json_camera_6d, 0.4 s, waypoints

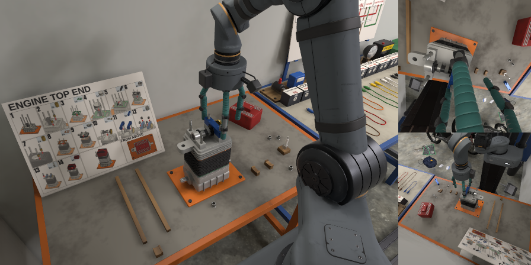R 67 -28 761, 0 76 65, 0 -65 76, 102. Base. Camera 684, 2 -76 -65
{"arm": {"position": [0.067, -0.028, 0.761], "rotation": [-1.000, 0.000, -0.006, -0.004, -0.649, 0.761], "gripper": 0.102}, "base": [0.000, 0.000, 0.000]}

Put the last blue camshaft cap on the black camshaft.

{"arm": {"position": [0.077, -0.051, 0.742], "rotation": [-1.000, 0.000, -0.006, -0.004, -0.649, 0.761], "gripper": 0.108}, "base": [0.000, 0.000, 0.000]}
